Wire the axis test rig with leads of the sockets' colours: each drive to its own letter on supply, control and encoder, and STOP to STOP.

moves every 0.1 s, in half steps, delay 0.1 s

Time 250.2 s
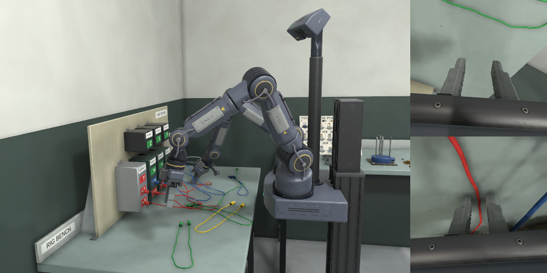C509 R479641712451582529449500414020e531523667 L466605531480598495524500403034e544504531

R501502502500500500497
R501502502501500502497
hold
R500502500500500500497
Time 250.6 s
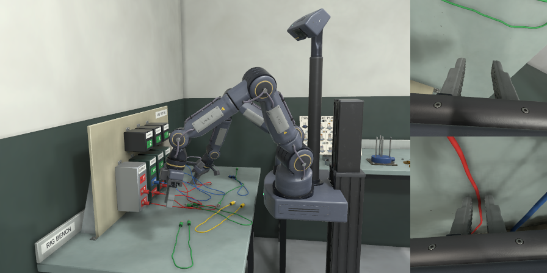C509 R479641712451582530448500414017e531524666 L466605531480598495524500403034e543504531

hold
R501502502500500500497
hold
R501502502500500500497
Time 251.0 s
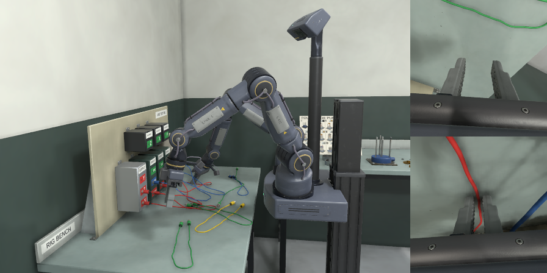C509 R479641712451582530448500414011e531524667 L466605531480598495524500403034e543504531

hold
R501502502500500500497
hold
hold
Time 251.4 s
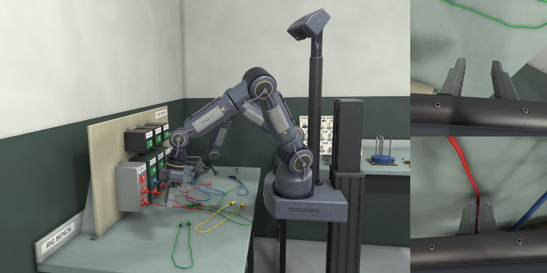C509 R479641712451582530448500414003e531524667 L466605531480598495524500403034e543504531

hold
hold
R501502502500500500506
R513496502497498497500
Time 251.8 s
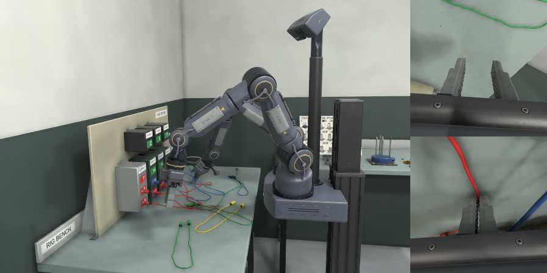C509 R479641712451582530448500414003e531524667 L466605531480598495524500403034e543504531

R538484501491498486500
R569476499486498475500
R595480496479498467500
R610486495479496465500
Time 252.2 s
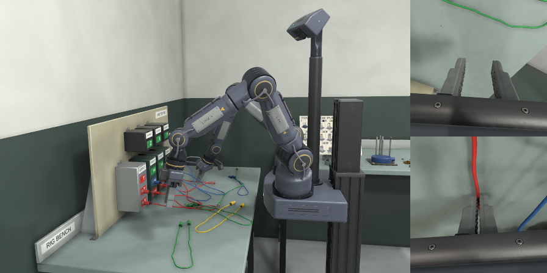C509 R492638711465592520449500414003e543513684 L466605531480598495524500403034e544504531

R611490495482496470500
R614494490487500477500
R611496486491502486500
R607498481496504495500
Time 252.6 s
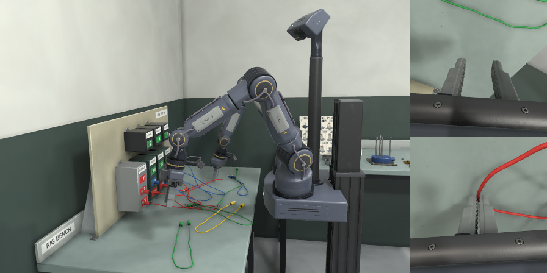C509 R516636709481598511450500413003e557507697 L466605531480598495524500403034e544504531

R604500476
R594506473
R574520477
R548528485
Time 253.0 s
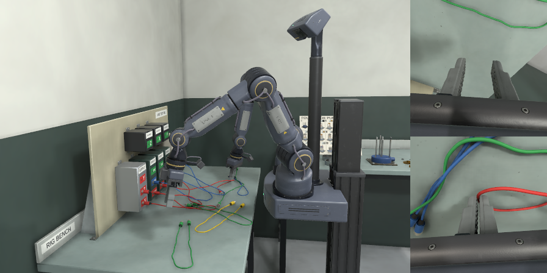C509 R534637705481598510449499414003e558503691 L466605531480598495524500403034e543504531

R521518493499502498500
hold
R502498499500500500500
hold
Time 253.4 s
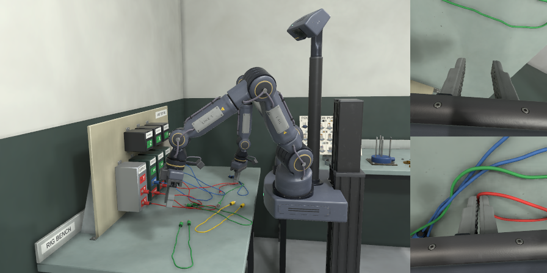C509 R538640703482598510448500414003e553505688 L466605531480598495524500403034e543504531

hold
hold
hold
R500502500
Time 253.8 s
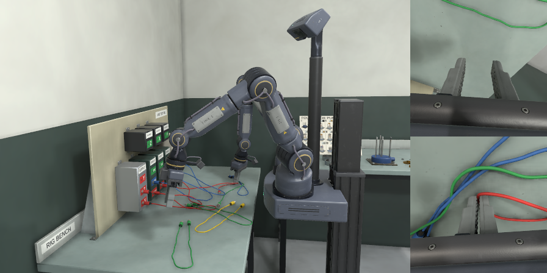C509 R538640703482598511448500414003e553505688 L466605531480598495524500403034e543504531

hold
R502500499
hold
hold
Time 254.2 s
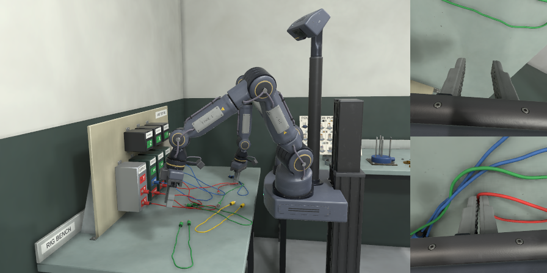C509 R537641703482598511448500414003e552506688 L466605531480598495524500403034e543504531

hold
R503500501500500500519
hold
hold
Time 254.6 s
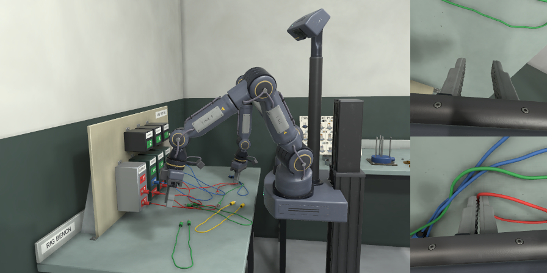C509 R538641703482598511448500414003e552506688 L466605531480598495524500403034e543504531

hold
hold
hold
R500498500
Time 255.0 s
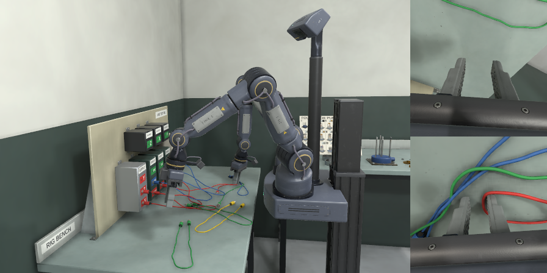C509 R538641703482598511448500414022e552506688 L466605531480598495524500403034e543504531

R504480499
R509454495
R516430491
R518420490
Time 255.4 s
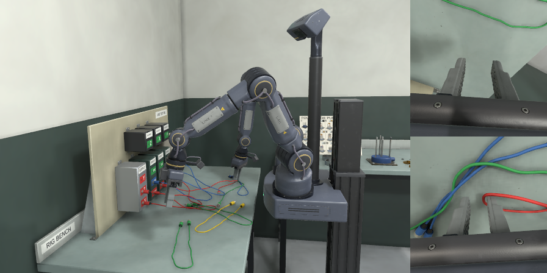C509 R539632702482598511448500414022e564498688 L466605531480598495524500403034e543504531

R517424493
R515438493
R509462495
R504486499
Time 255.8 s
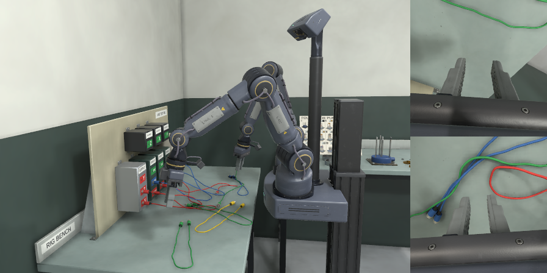C509 R542619701482598510449500414022e586491688 L466605531480598495524500403034e543504531

hold
hold
hold
hold
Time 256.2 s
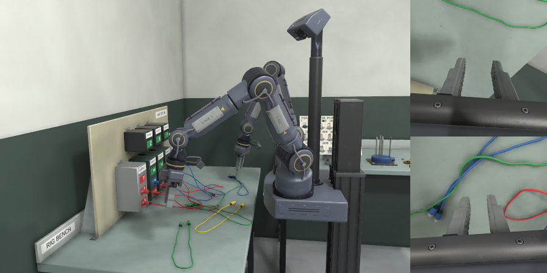C509 R542619701482598511448500414022e586491688 L466605531480598495524500403034e543504531

hold
hold
hold
hold
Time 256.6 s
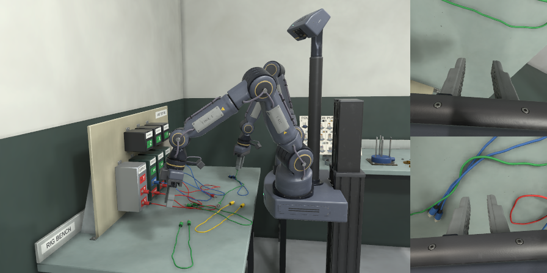C509 R542619701482598511448500414022e586491688 L466605531480598495524500403034e543504531

hold
hold
hold
hold
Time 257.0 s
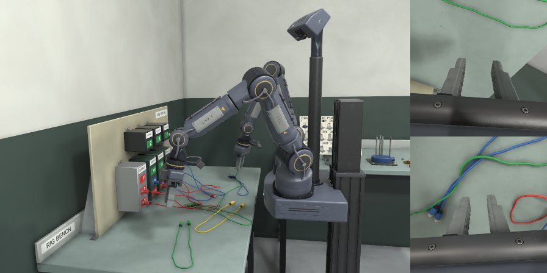C509 R542619701482598511448500414022e586491688 L466605531480598495524500403034e543504531

hold
hold
hold
hold
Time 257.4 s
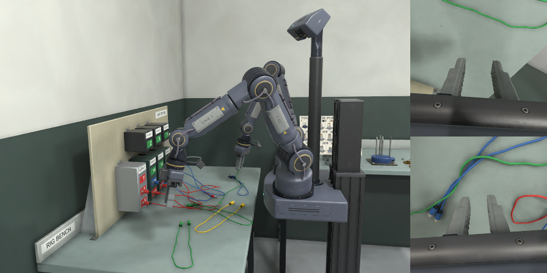C509 R542619701482598511448500414022e586491688 L466605531480598495524500403034e543504531

hold
hold
hold
hold
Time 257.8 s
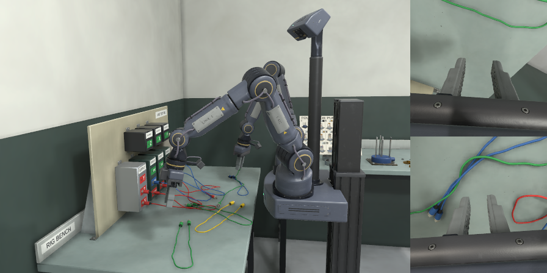C509 R542619701482598511448500414022e586491688 L466605531480598495524500403034e543504531

hold
hold
hold
hold
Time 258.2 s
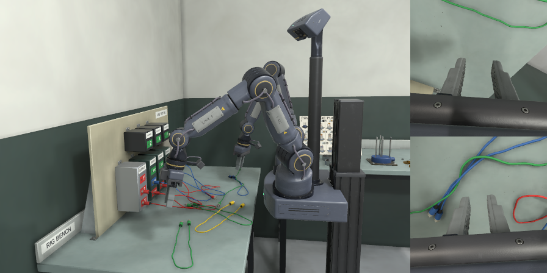C509 R542619701482598511448500414022e586491688 L466605531480598495524500403034e543504531

hold
hold
hold
hold
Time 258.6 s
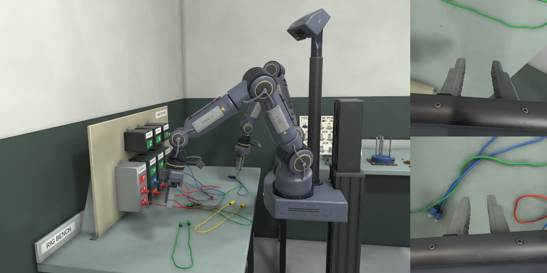C509 R542619701482598511448500414022e586491688 L466605531480598495524500403034e543504531

hold
hold
hold
hold
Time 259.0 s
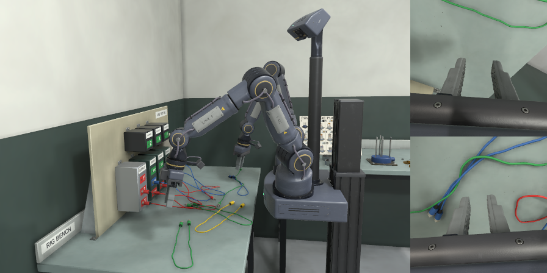C509 R542619701482598511448500414022e586491688 L466605531480598495524500403034e543504531

hold
hold
hold
hold
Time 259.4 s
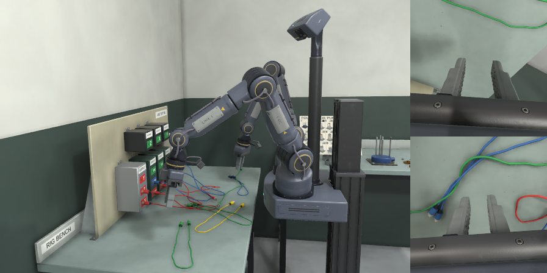C509 R542619701482598511448500414022e586491688 L466605531480598495524500403034e543504531

hold
hold
hold
hold
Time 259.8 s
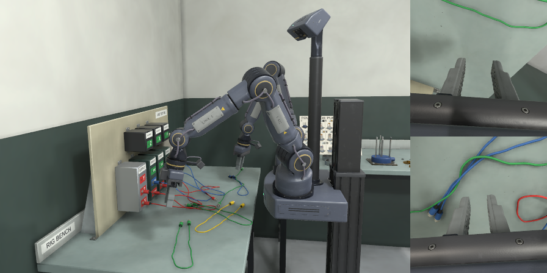C509 R542619701482598511448500414022e586491688 L466605531480598495524500403034e543504531

hold
hold
hold
hold
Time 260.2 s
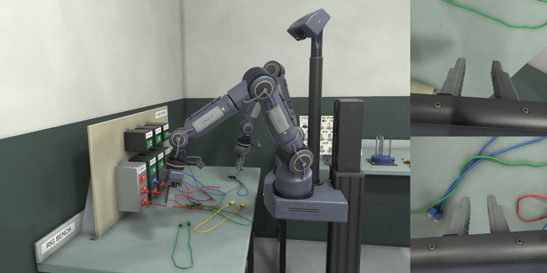C509 R542619701482598511448500414022e586491688 L466605531480598495524500403034e543504531

hold
hold
hold
hold
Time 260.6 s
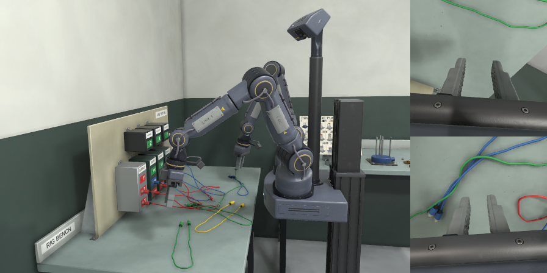C509 R542619701482598511448500414022e586491688 L466605531480598495524500403034e543504531

hold
hold
hold
hold
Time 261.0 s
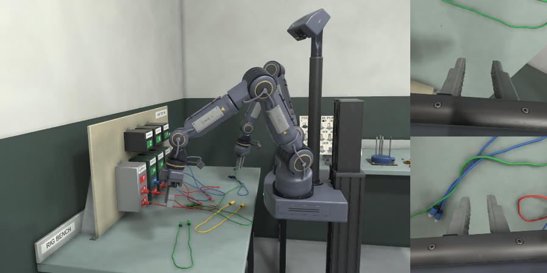C509 R542619701482598511448500414022e586491688 L466605531480598495524500403034e543504531

hold
hold
hold
hold
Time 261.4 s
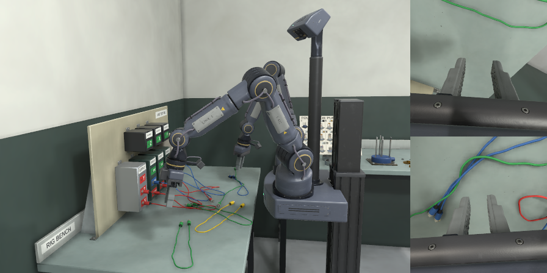C509 R542619701482598511448500414022e586491688 L466605531480598495524500403034e543504531

hold
hold
hold
hold
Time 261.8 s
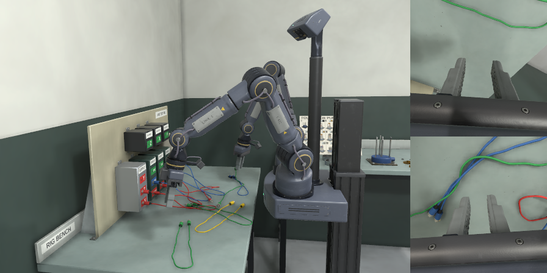C509 R542619701482598511448500414022e586491688 L466605531480598495524500403034e543504531

hold
hold
hold
hold
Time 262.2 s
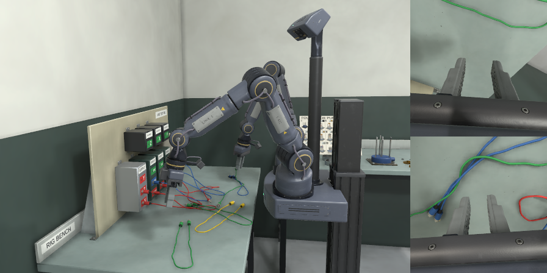C509 R542619701482598511448500414022e586491688 L466605531480598495524500403034e543504531

hold
hold
hold
hold
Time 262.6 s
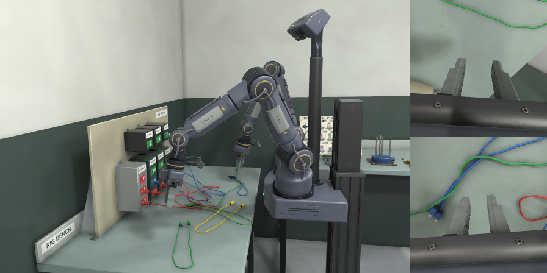C509 R542619701482598511448500414022e586491688 L466605531480598495524500403034e543504531

hold
hold
hold
hold
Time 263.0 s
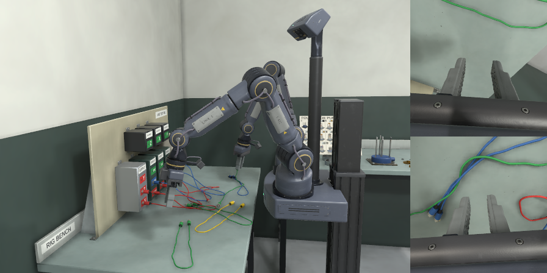C509 R542619701482598511448500414022e586491688 L466605531480598495524500403034e543504531

hold
hold
hold
hold
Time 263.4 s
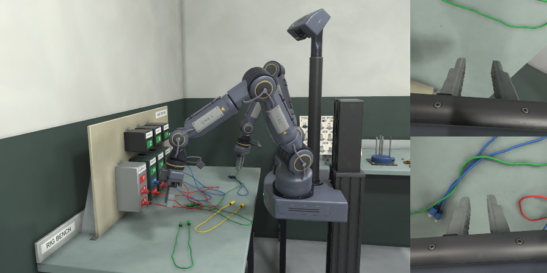C509 R542619701482598511448500414022e586491688 L466605531480598495524500403034e543504531

hold
hold
hold
hold
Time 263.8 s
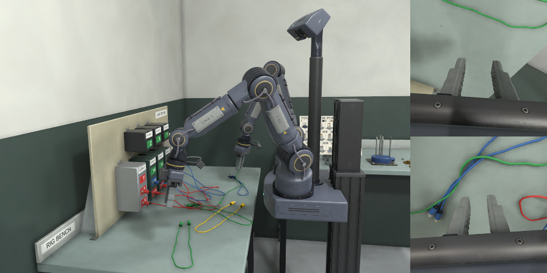C509 R542619701482598511448500414022e586491688 L466605531480598495524500403034e543504531

hold
hold
hold
hold
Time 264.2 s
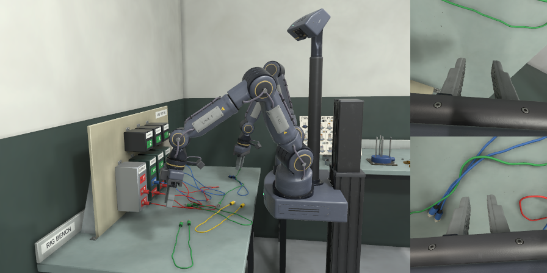C509 R542619701482598511448500414022e586491688 L466605531480598495524500403034e543504531

hold
hold
hold
hold
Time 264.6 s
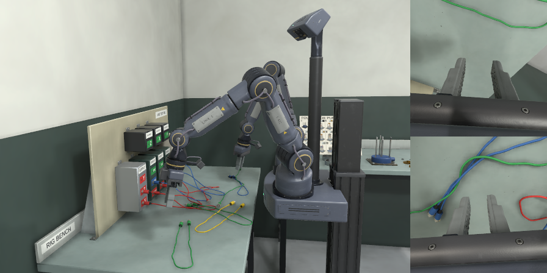C509 R542619701482598511448500414022e586491688 L466605531480598495524500403034e543504531

hold
hold
hold
hold
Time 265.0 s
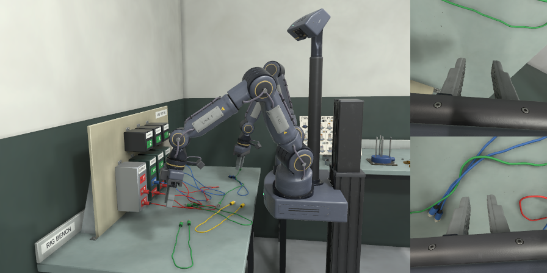C509 R542619701482598511448500414022e586491688 L466605531480598495524500403034e543504531

hold
hold
hold
hold
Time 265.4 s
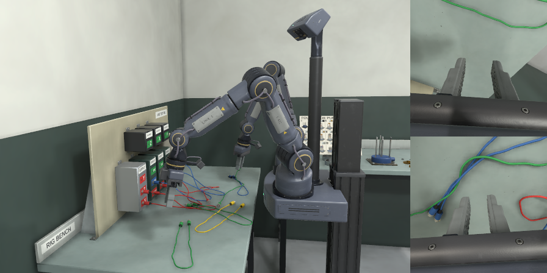C509 R542619701482598511448500414022e586491688 L466605531480598495524500403034e543504531

hold
hold
hold
hold
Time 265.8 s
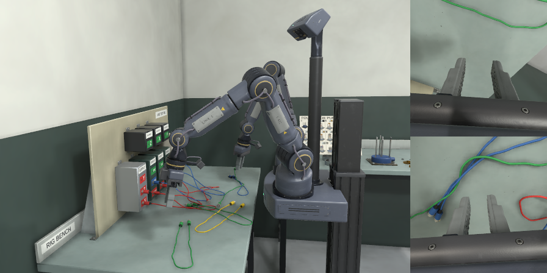C509 R542619701482598511448500414022e586491688 L466605531480598495524500403034e543504531

hold
hold
hold
hold
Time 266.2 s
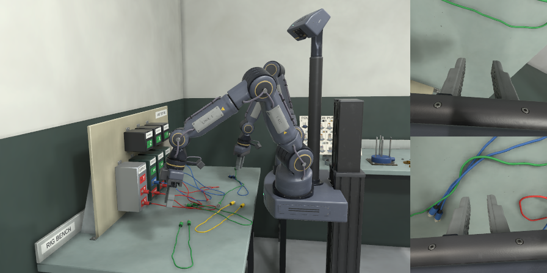C509 R542619701482598511448500414022e586491688 L466605531480598495524500403034e543504531

hold
hold
hold
hold
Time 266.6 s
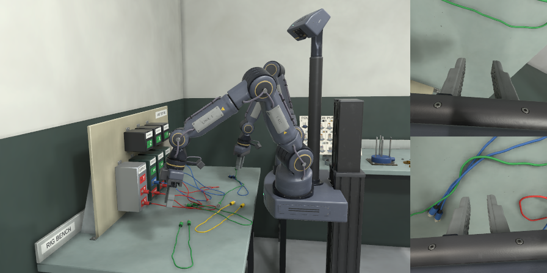C509 R542619701482598511448500414022e586491688 L466605531480598495524500403034e543504531

hold
hold
hold
hold
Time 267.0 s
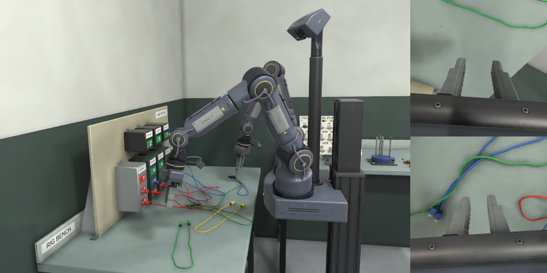C509 R542619701482598511448500414022e586491688 L466605531480598495524500403034e543504531

hold
hold
hold
hold
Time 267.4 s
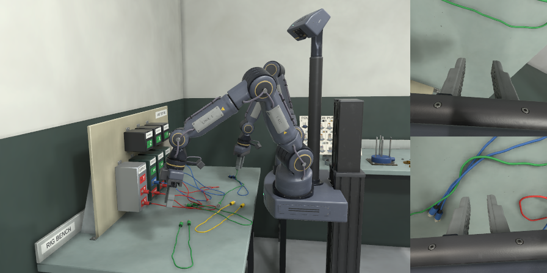C509 R542619701482598511448500414022e586491688 L466605531480598495524500403034e543504531

hold
hold
hold
hold
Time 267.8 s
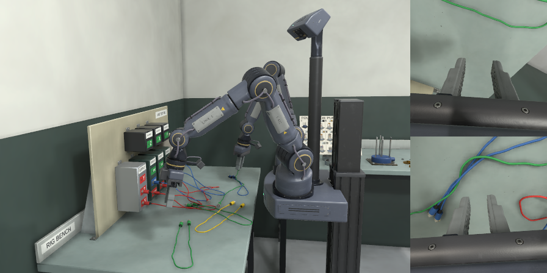C509 R542619701482598511448500414022e586491688 L466605531480598495524500403034e543504531

hold
hold
hold
hold
